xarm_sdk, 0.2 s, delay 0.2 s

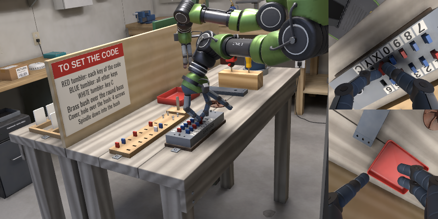R 465 -380 150, 0 0 -100, -29 96 0, 45, tips 0 -31 145, 12 30 146, -12 30 146. L 357 44 64, -8 3 -100, 88 47 -6, 45, tips 0 7 144, 12 -103 128, -12 -8 144. Base. Camera 197 1098 490, 24 -91 -34, -97 -22 -10
right.set_servo_cartesian([465.5, -380.2, 150.5, 180.0, 0.0, -163.2])
right.set_gripper_position(300)
right.move_thumb(0.0, -31.3, 145.3)
right.move_index(11.5, 30.4, 146.3)
right.move_middle(-11.5, 30.4, 146.3)
left.set_servo_cartesian([357.0, 44.0, 64.2, -176.7, -3.7, 117.9])
left.set_gripper_position(304)
left.move_thumb(0.0, 6.7, 144.4)
left.move_index(11.5, -103.2, 128.5)
left.move_middle(-11.5, -7.9, 144.3)
base.move(0.0, 0.0, 0.0)

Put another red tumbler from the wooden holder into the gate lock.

right.set_servo_cartesian([465.6, -380.2, 150.5, 180.0, 0.0, -163.2])
right.set_gripper_position(303)
right.move_thumb(0.0, -31.5, 145.3)
right.move_index(11.5, 30.7, 146.3)
right.move_middle(-11.5, 30.7, 146.3)
left.set_servo_cartesian([357.0, 44.1, 64.1, -176.7, -3.7, 117.9])
left.set_gripper_position(386)
left.move_thumb(0.0, 17.6, 147.4)
left.move_index(11.5, -103.3, 128.3)
left.move_middle(-11.5, -12.5, 143.7)
